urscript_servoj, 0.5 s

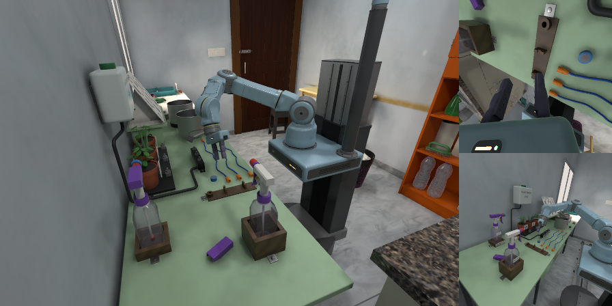R joints 44 71 86 112 -76 62 -158, 531 130 139, 0 49 -87, 34 -82 -46, 39. Torso joints 494. Camera 715 845 523, -28 -85 -45, -94 33 -4
servoj([0.7717, 1.2458, 1.5026, 1.9467, -1.3267, 1.0896, -2.7507])
rq_move(118)
set_torso([0.494])

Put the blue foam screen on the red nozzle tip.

servoj([0.6274, 1.0773, 1.1983, 1.9011, -1.5164, 1.2729, -2.6882])
